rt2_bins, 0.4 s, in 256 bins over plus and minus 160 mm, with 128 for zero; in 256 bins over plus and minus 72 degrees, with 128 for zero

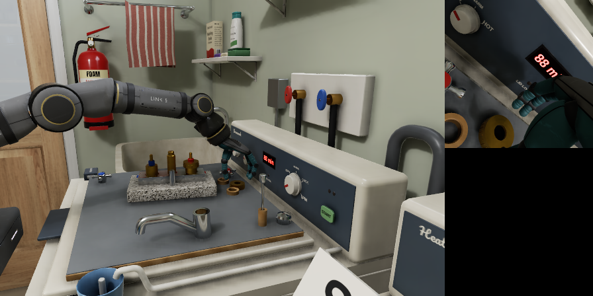R 711 133 51, 0 0 -100, 99 -15 0, 51, tips 12 8 104, 20 71 105, 6 71 106. Base. Camera 414 -615 335, 31 92 -25, 95 -32 0

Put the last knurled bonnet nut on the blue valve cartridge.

0 128 128 118 128 128 128 77 128 128 128 128 128 128 128 128 128 128 128 128
